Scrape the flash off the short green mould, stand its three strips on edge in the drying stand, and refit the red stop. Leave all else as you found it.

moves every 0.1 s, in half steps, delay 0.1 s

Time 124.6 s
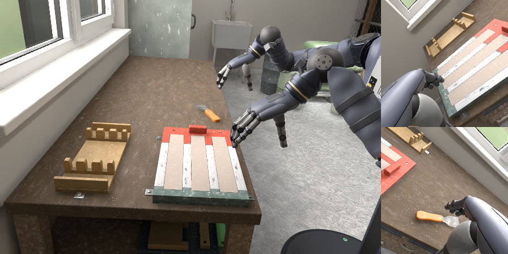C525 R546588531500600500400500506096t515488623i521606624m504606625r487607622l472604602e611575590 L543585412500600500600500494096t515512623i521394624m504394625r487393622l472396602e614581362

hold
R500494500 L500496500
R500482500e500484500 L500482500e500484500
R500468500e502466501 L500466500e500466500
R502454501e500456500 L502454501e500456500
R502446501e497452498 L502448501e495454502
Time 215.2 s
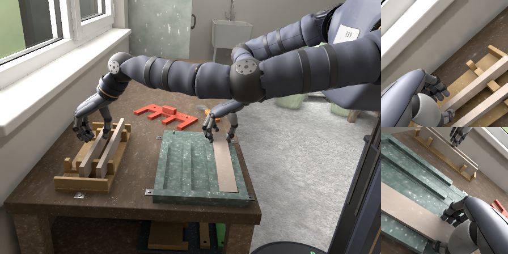C525 R527608466500600490400500500039t515519624i521573626m504573625r487573622l474553607e555560553 L438599443510599501599490490025t515473624i521433625m504433625r488433622l472430609e529546403

R477444501481500521500 L559434489499496486500
R467462498490500531500e506492515 L576444483497494480500
R460476494496500537500e501498503 L587450480499494477500
R458484493497500537500 L590452482499494474500
R458484493499500538500 L589454484499494474500
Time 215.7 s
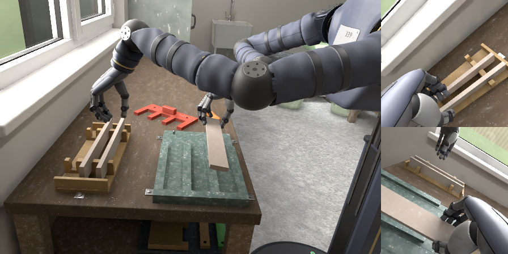C525 R520598466479596480402479500039t516519624i520573626m504573625r487573622l474553607e556558557 L454584440523597500597477494025t515473624i521433625m504433625r488433622l472430609e530545389

R457486494499502538500 L584456485498494476500
R458486493499502538500 L575460485497496480500
R458486493499500538500e500510491 L554472489497496485500
R457486494498500540500e499508493 L534484492500498488500
R457486494498500540500e500510488 L515492497
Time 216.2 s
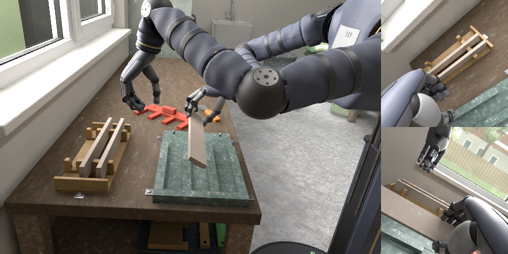C525 R505593464444581481418443500039t515519624i520573626m504573625r487573622l474553607e556562554 L476572435540592500592460500025t515473624i521433625m504433625r488433622l472430609e531545380

R457488494499500538500e499512486 L504498500
R456486493499500538500e498512483 L501500503499500497500
R457488494496500539500e496512482
R460488494497500537500
R463490496498502533500
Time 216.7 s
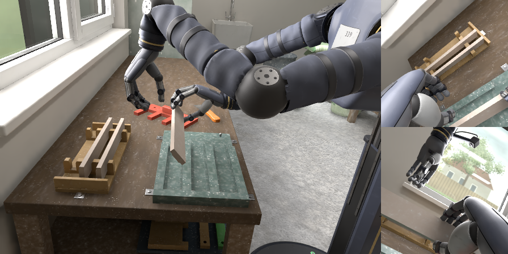C525 R492589462419555481444417500039t514519624i521572626m504573625r487573622l474553607e555565549 L477571435543590500590457500025t515473624i521433625m504433625r488433622l472430609e531544380

R472492496498500524500
R483494497498500515500
R494496499
hold
hold
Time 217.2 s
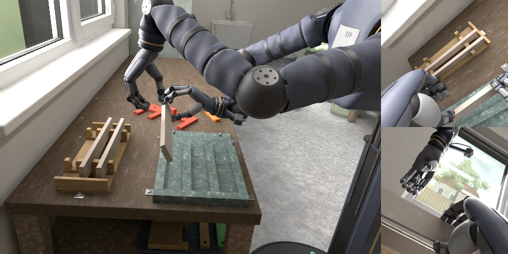C525 R487587461411542481457410500039t514519624i521572626m504573625r487574622l474553607e555566546 L477572435543590500590457500025t515473624i521433625m504433625r488433622l472430609e531544380

hold
L505508498500498500500t500502500i500498500m500498500r500498500l500498500
L512518500500496500500
L519532499500492500500
L521540500500492500500
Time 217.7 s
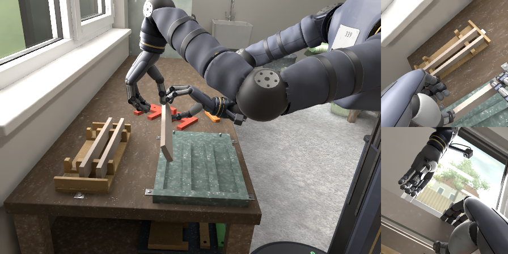C525 R487587461411542481457410500039t514519624i521572626m504573625r487574622l474553607e555566546 L479574435543590501590457502028t515475624i521432625m504432625r488431622l472429609e533547379

L521542500501494498500
L518534501
R500498500497500501500 L513526501
L511520501
L506510501
